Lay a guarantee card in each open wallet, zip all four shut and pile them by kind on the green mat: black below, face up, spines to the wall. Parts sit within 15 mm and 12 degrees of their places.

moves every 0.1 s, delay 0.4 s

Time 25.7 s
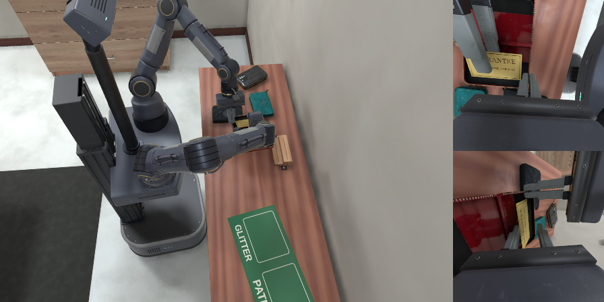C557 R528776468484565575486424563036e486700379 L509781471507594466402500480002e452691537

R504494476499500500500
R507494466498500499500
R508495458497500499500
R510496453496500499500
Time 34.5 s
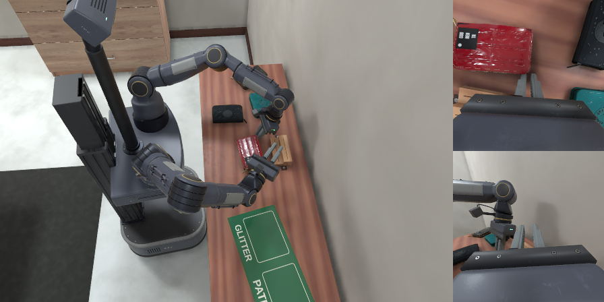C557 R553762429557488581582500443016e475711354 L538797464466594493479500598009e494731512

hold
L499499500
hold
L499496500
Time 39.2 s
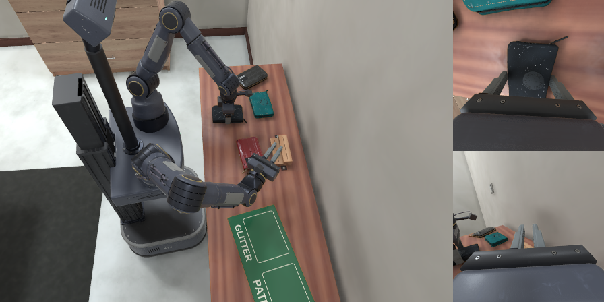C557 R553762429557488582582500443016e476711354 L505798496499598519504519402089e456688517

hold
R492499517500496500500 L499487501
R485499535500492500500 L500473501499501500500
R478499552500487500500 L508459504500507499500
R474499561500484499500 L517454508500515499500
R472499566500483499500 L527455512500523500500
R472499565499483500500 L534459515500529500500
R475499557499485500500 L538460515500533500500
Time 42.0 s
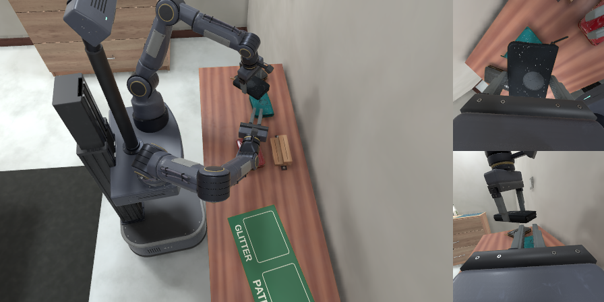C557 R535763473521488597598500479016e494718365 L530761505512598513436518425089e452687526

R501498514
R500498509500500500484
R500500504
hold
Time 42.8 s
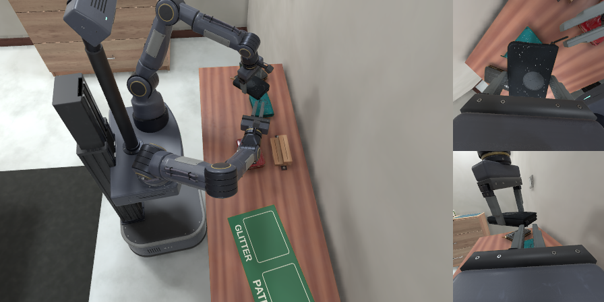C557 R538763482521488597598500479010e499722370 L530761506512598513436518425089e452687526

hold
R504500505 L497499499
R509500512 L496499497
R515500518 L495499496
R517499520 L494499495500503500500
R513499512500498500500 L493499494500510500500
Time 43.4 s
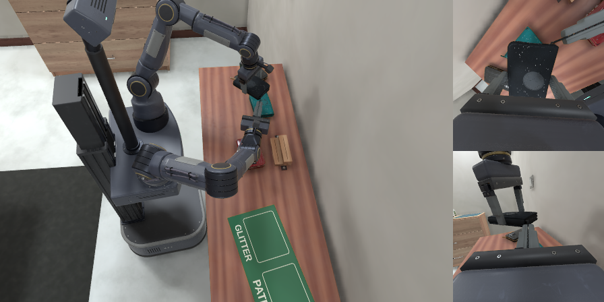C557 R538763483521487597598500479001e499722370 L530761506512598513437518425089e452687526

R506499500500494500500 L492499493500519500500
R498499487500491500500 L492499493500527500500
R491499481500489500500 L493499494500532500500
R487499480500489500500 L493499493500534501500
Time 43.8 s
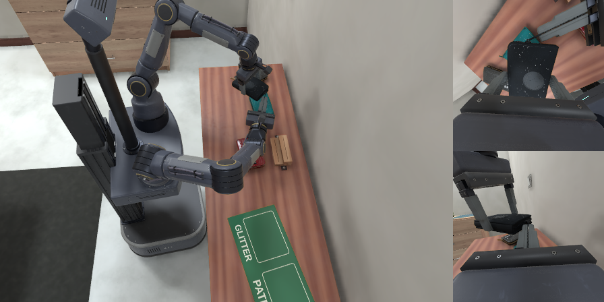C557 R543763489521487597598500479001e503724375 L529761504512598513436518425089e451687526

R485499481500489500500 L493499493500534501500
R483499483500489500500 L493499493500534500500
R482499484500488500500 L493499493500535500500
R481499487500488500500 L493499493500535500500
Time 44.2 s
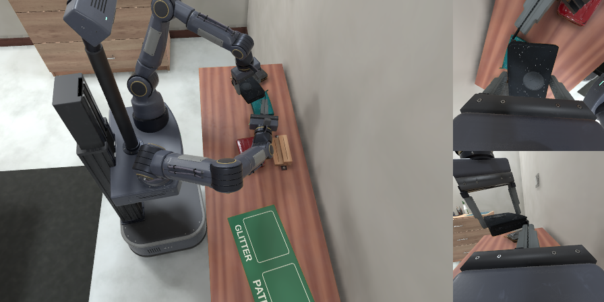C557 R543763486509488599600499491001e503724375 L527761501516598509415518451089e448686529

R481499491500489500500 L492499493500534501500
R487499505500493500500 L492499493500523501500
R496499520 L493499493500512501500
R502499529500499499500 L493499493
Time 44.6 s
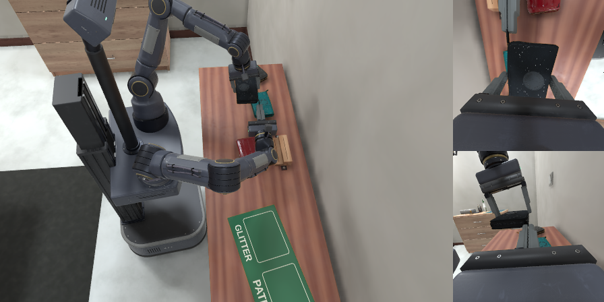C557 R536763478491488599600500509001e501722374 L525761498518598499402518502089e445686533

R505499530 L493500494
R505499531 L493500494
R505499528500500500500 L494499494500502500500
R506498519500498500500 L493499493500509500500
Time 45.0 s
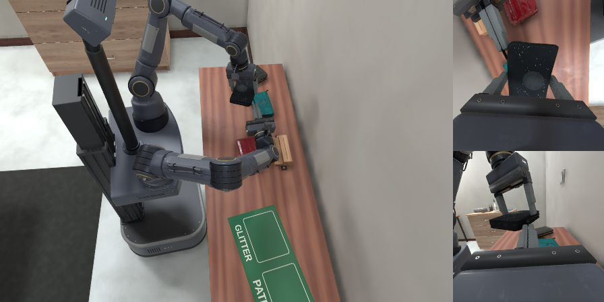C557 R533763482482488598598500518001e503722376 L522761496517598495406518529089e444686535

R507498508500495500500 L493499493500517500500
R507499495500492500500 L492500493500526501500
R506499485500489500500 L493500494500531501500
R503499480500488500500 L493500493500533501500e507507510
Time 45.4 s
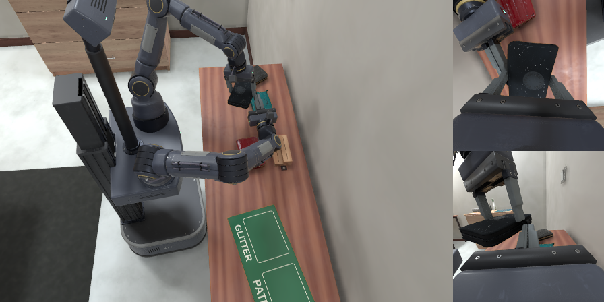C557 R535763494481488597598500519001e508725384 L520761493517598494407518531089e443686535

R500499479500488500500 L493499493500534501500
R498499478500489500500 L493500493500535501500
R496499478500488500500 L493500493500535501500
R493498478500488500500 L493499492500535500500
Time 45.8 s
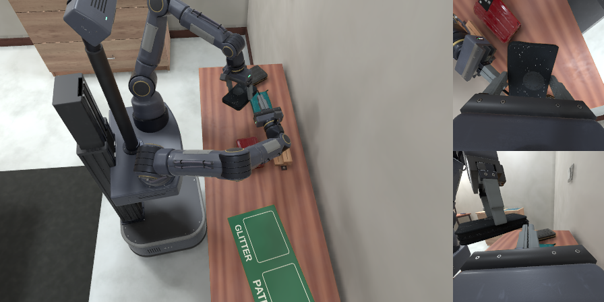C557 R538763491469488594595500532001e510728388 L518761491514598489425518563089e443687537

R491498483500489500500 L493500493500532500500
R489498499500493500500 L493499493500522501500
R489499516501496500500 L493500493500512501500
R489499526 L493500494
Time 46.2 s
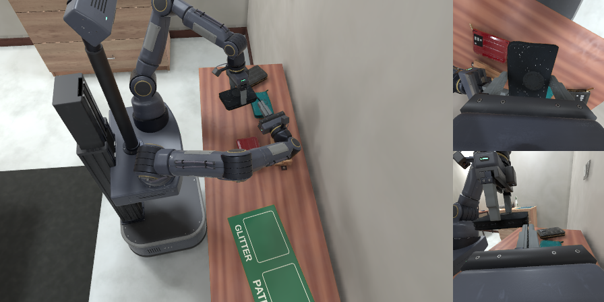C557 R538763482453488587588500547001e511731389 L515761488507598484464518592089e446689540

R490499526 L494500494500502500500
R492498521 L495499495
R495499514500500500510 L496499496
R497499506500500500508
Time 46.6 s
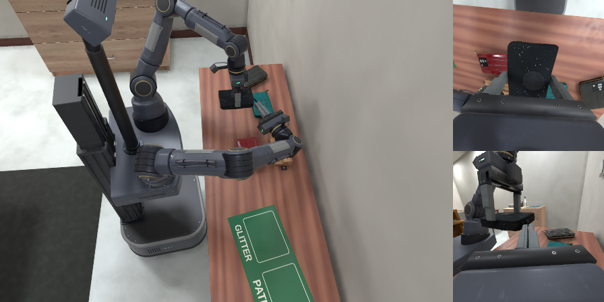C557 R534763483445488583583500556001e513732391 L513761485502598483490517598089e449691541

hold
R499499501
hold
hold
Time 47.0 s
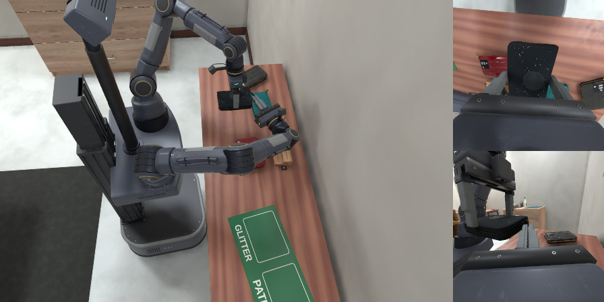C557 R532763491445488582583499556001e514732395 L512761484502599483490517598089e449691541

hold
hold
R502500495
R506500490
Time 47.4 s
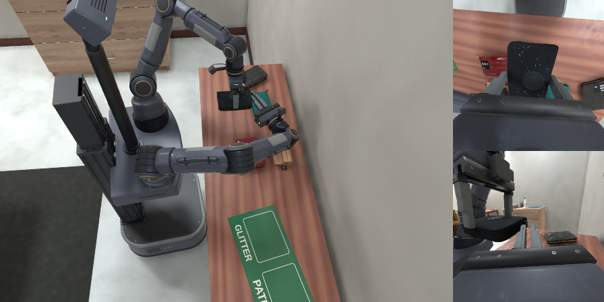C557 R532763491445488583583499555008e514732396 L512761484502598483491517598089e449691541

R509499485
R510499484 L499502500500499500500
R507499489 L498516500500495500500
L498533499500490500500
L498550498500484500500
L497561498500482499500
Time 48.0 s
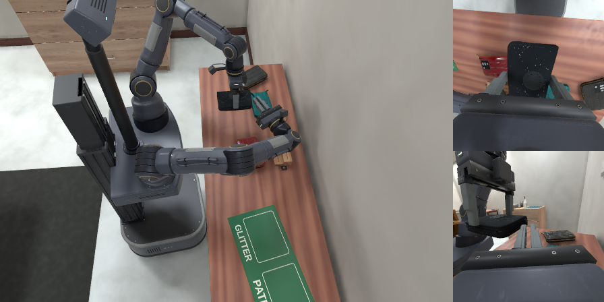C557 R534763488445488583583499555008e514733394 L512761484502598483491518598089e449691541

L497561498500487499500
L497553499500494500500
L499535500500498500500
L499520500500499500511
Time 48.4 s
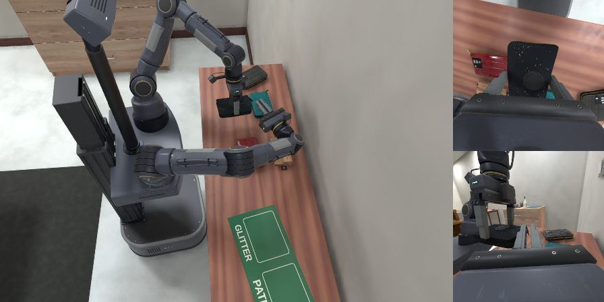C557 R536763485445488583583500555008e514733394 L511773483504598483478517596089e451692540

L499508500
hold
hold
hold
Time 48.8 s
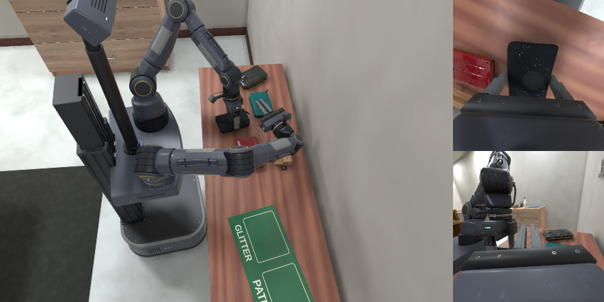C557 R536763485445488583583500555008e514733394 L511795483506598484466517592089e460696539

hold
hold
hold
L499489500500500499510
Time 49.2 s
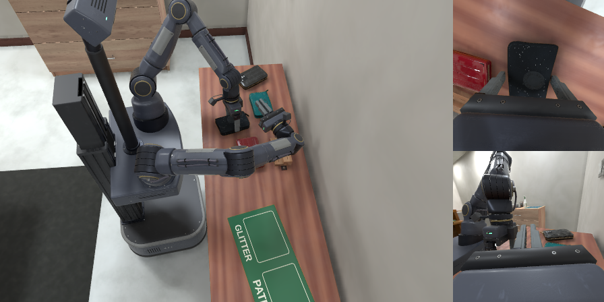C557 R536763485445488583583499555008e514733394 L511798483506598484466517592098e461697539

L499479501
L501471507500499500500
L504470516
L510479534500497500500
L515492550500495500500
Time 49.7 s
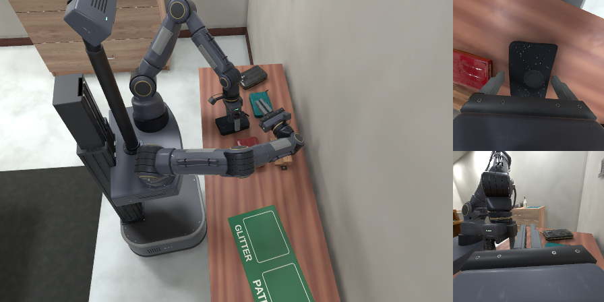C557 R536763485445488583583500555008e514733394 L511795483507598484466518592100e460696539

L518499560500493501500
L518500560500493501500
L517500558501494500500
L517501559501494500500
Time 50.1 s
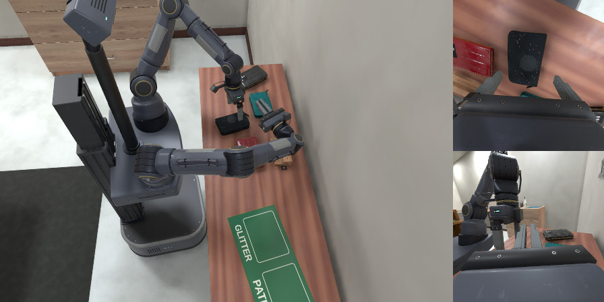C557 R536763485445488583583499555008e514733394 L514785492507598484463518591110e453694542

L517501559501493500500
L517500558500493500500
L517499558500494500500
L517500558501494500500
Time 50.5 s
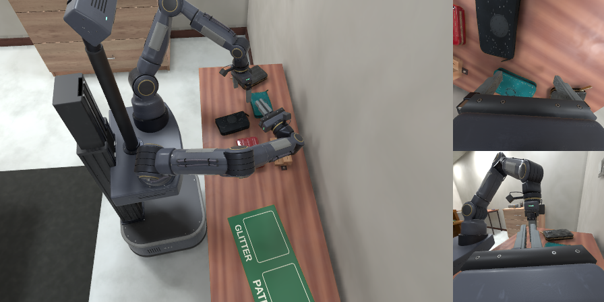C557 R536763485445488583583500555008e514733394 L522785517508599485454517587110e450696550

L515500549501495499500
L512500539501495499500
L506499521
L501499507
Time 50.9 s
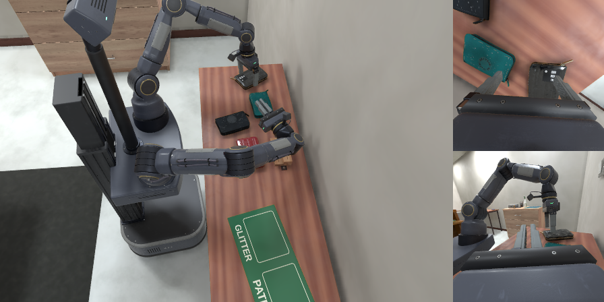C557 R536763485445488583583500555008e514733393 L530786541508599485447517583110e451701556

hold
hold
hold
hold
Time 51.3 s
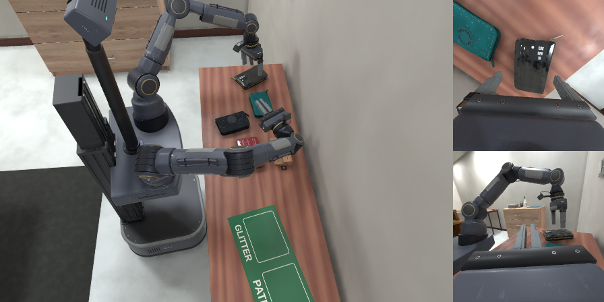C557 R536763485445488583583500555008e514733393 L535786554510599486442517580110e453706559

hold
hold
hold
L500498499
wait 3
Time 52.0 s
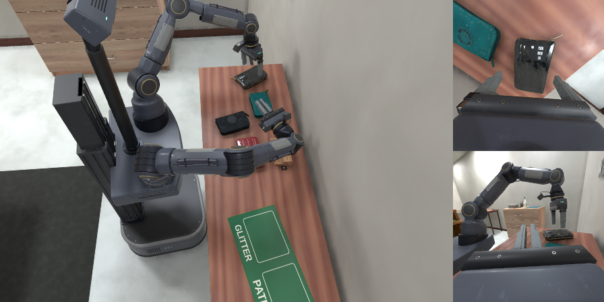C557 R536763485445488583583500555008e514733393 L535786555510599487442517580110e453706559

L499508498
L499517498
L499525498500501501500
L499526499
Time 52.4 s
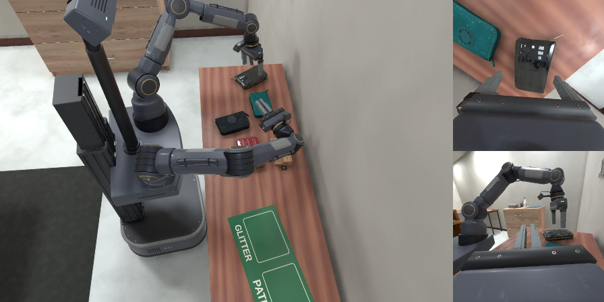C557 R536763485445488583583500555008e514733393 L535785554510599487442517580110e453706559

L499520499
L499512500500500499476
L499504500
L498502500
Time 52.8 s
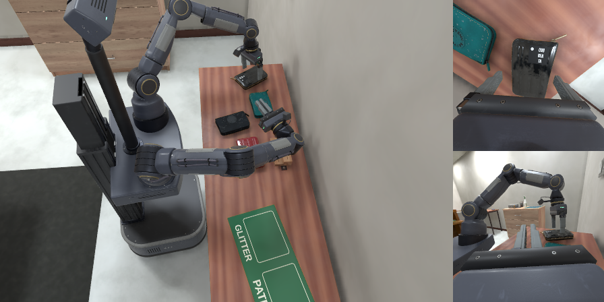C557 R536763485445488583583500555008e514733393 L535792554509599487442516580110e455708560

hold
hold
hold
hold
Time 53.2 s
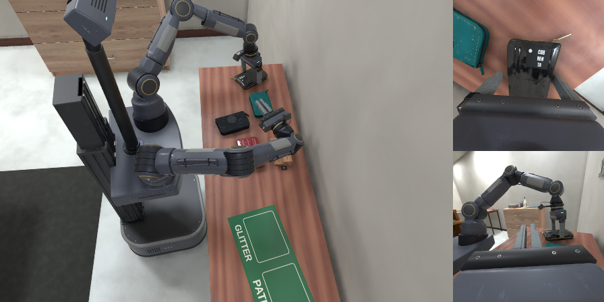C557 R536763485445488583583500555008e514733393 L535798554510599486443517580102e456710561

hold
R499499495500508500508 L500485499500500500504
R499499491500518500500 L500470498500498500500
R499498485500526500500 L499460487500488500500
R499498482500531500500 L498461476500476500500
R500498480500534500500 L498468468500467500500
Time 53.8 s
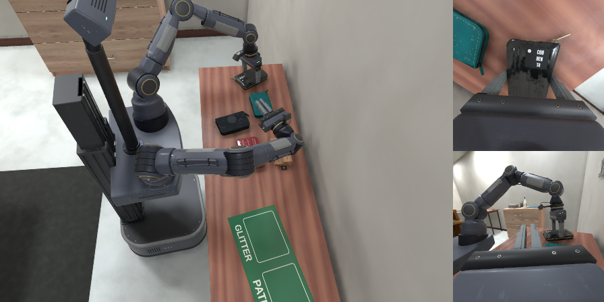C557 R536763485446488583584500555008e514733393 L534798554510599486443517580093e456710561

R499499480500534500500 L497476465500463500500
R499499482500530500500 L497479463500460500500
R499500485499523500500 L497479462500460500500
R499500492499513500500 L497480463500460500500
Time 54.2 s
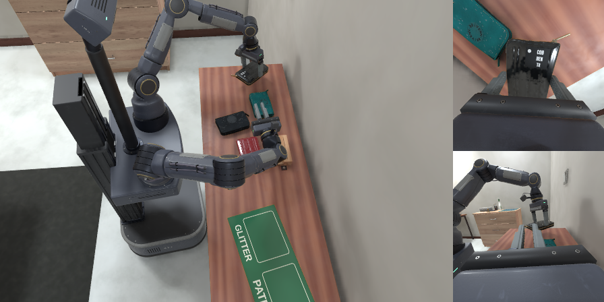C557 R536763479481487597598500519016e505724379 L534783548512599489426517565093e452703556

L497481464500460501500
L496480463499459501500
L496480463499460500500
L495479463500460500500
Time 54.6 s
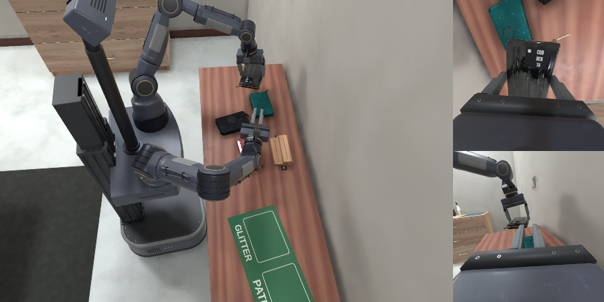C557 R536762473517488598598500483016e494718366 L533776535516599496404517523093e449694546

R499499500 L495480464500460500500
L496484470500466500500
L497488477500474500500
L498493487500485500500
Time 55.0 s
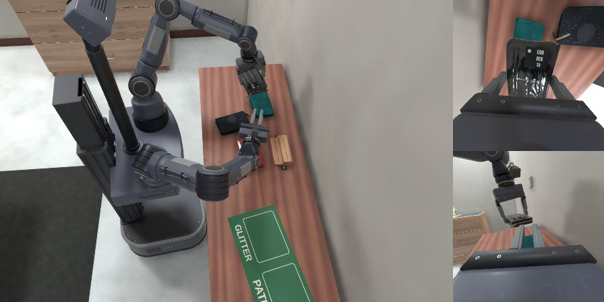C557 R536763472521488597598500479016e493717365 L532767518515599506409516461093e450689536

L498496495
hold
hold
hold
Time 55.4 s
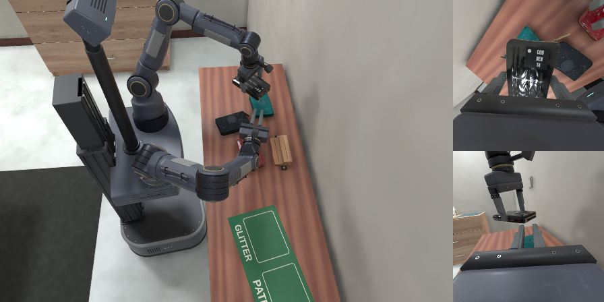C557 R536763472521488597598500479016e493717365 L530761507511599512432516428093e452687527

hold
L499499501
L499500502
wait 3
B500497499
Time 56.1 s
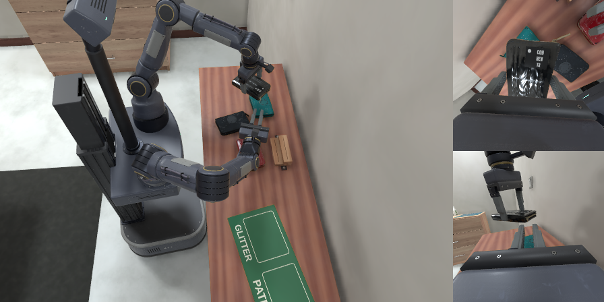C557 R536763472521488597598500479016e493717365 L530761506510599512436516425093e452687526

B498489498
B496478495
B494465492
B492454489
B490445488
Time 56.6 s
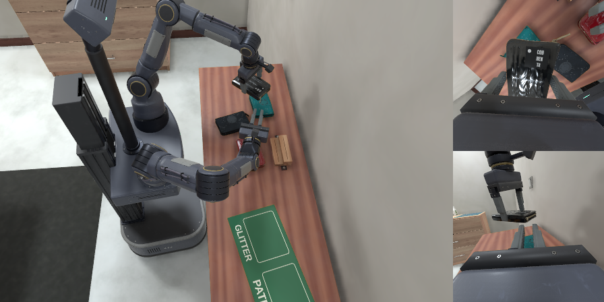C557 R536763472521488597598500479016e493717365 L530761506510599512436516425093e452687526

B489438486
B489435485
B488433485
B488433485
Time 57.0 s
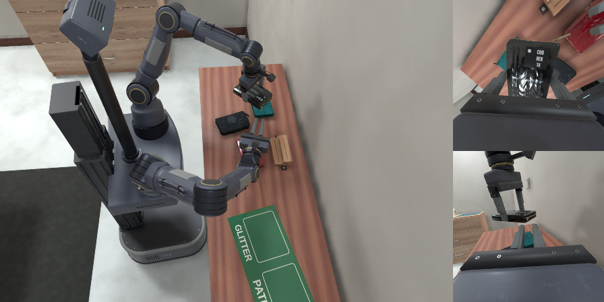C557 R537763456523488597597500477016e491717350 L532761491511599512434516426093e454687512

B489435485
B490441486
B491450489
R499499503500500500500 B492458491
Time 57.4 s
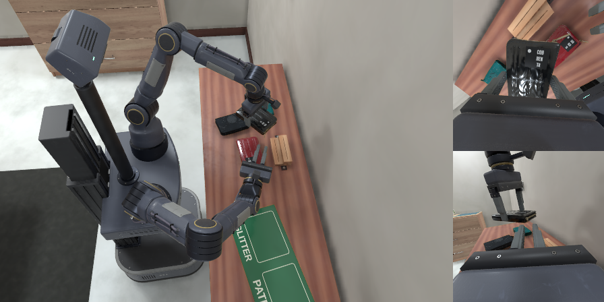C557 R538763424527488596596500473016e488717320 L534761458511599512431516429093e457687483

B494468493
B497480495
hold
hold
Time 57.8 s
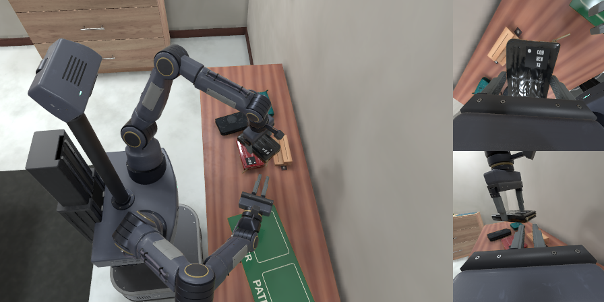C557 R537763394531488594595500469016e483717292 L534761428511599512429516432093e459687456

hold
L498498499
hold
hold
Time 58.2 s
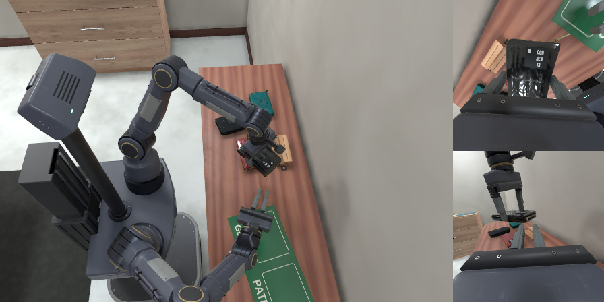C557 R536763382532488594595500467016e481718282 L534761417512599511428516433093e459687446

hold
R500500507
R502501513
R504501519
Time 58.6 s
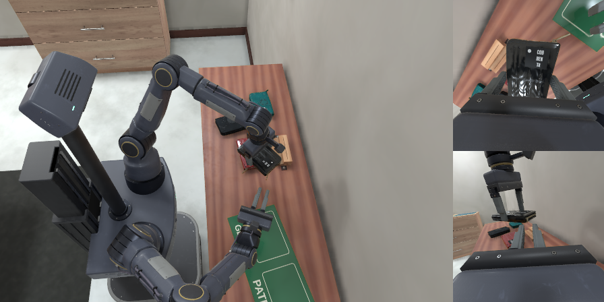C557 R536763383532488594595500467016e481718282 L534761417512599511428516433093e459687446

R504501520
R504499517
R503498512500501500484
R501499506
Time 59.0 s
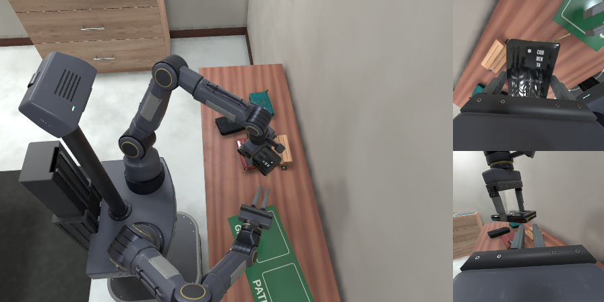C557 R537763385532488594595500468016e483719283 L534761417512599511428516433093e459687446

R499500503500500500500
hold
R499500500
hold
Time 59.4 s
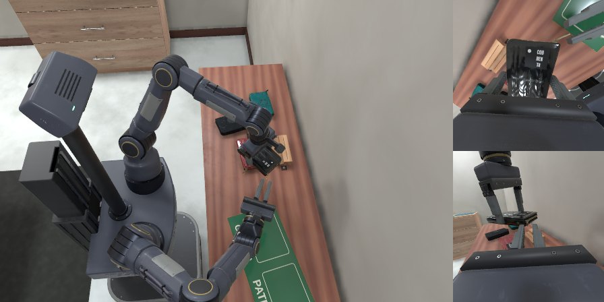C557 R539763392532488594595500468016e487721286 L534761417512599511428516433093e459687446

hold
hold
hold
R505500505 L497498499
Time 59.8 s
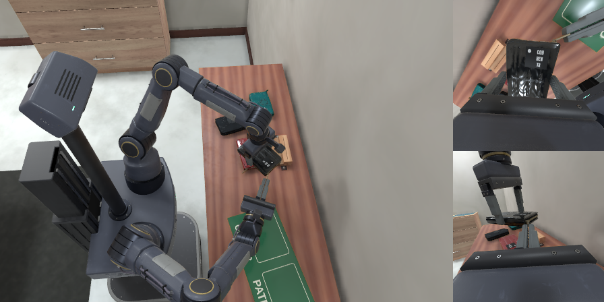C557 R539763393532488594595500467001e487721286 L534761417512599511428516433093e459687446

R511500511 L496498498
R517500517 L494499496
R519499518 L493499496500502500500
R515499511500498500500 L493498495500509500500
R508499502500495500500 L492498495500518500500
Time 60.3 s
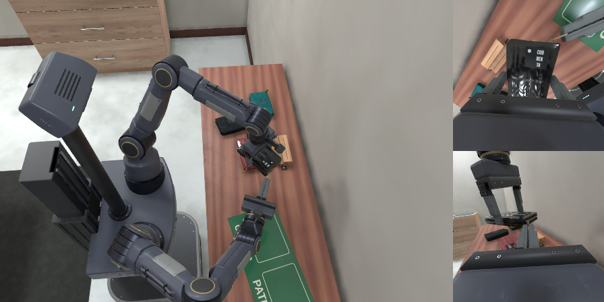C557 R540763393532488594595500468001e488722286 L534761417512599511428516432093e459687446

R498500489500491500500 L492499495500527500500
R489499482500489500500 L492499495500532500500
R484499479500488500500 L492499494500535500500
R481499481500488500500 L492499494500537500500
